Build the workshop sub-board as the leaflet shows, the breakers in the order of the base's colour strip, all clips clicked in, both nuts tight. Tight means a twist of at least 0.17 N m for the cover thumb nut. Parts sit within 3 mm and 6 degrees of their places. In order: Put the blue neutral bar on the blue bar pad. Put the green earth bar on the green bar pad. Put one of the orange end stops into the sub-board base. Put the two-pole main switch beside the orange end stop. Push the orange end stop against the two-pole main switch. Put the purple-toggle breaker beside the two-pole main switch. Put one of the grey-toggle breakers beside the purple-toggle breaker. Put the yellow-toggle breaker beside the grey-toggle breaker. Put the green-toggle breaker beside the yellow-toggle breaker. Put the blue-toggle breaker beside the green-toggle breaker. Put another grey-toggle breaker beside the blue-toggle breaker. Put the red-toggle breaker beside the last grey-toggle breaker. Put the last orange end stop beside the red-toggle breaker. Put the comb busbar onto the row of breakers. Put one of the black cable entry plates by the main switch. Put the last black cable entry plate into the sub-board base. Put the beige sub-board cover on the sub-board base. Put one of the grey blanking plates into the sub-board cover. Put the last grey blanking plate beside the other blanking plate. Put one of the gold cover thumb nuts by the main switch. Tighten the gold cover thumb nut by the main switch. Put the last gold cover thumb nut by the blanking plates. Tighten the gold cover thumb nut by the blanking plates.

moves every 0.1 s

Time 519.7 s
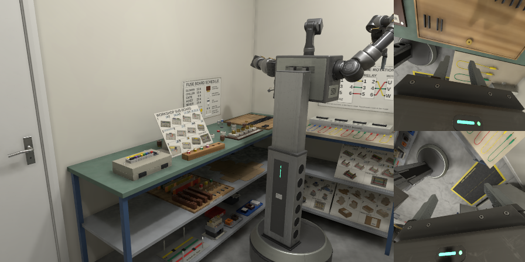C514 R783526739500600500596500527110e782454676 L672616894500600499565501576045e622518873

L506527521
L504516513
L502508506
hold
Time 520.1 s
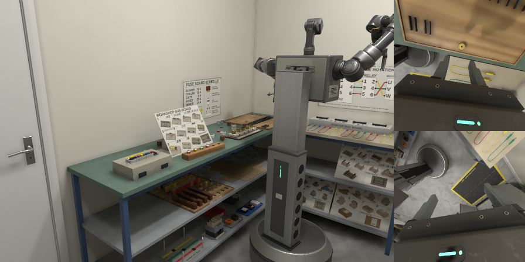C514 R783526739500600500596500527110e782454676 L674624900500600500565500576045e629522874

hold
hold
hold
hold
L500506502
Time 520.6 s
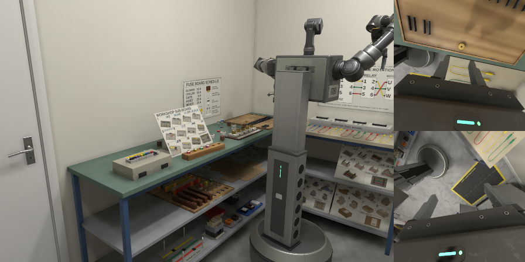C514 R783526739500600500596500527110e782454676 L674624900500600500565500576045e629522874

L500515504500499500500
L499529505
L500540504
L500543502
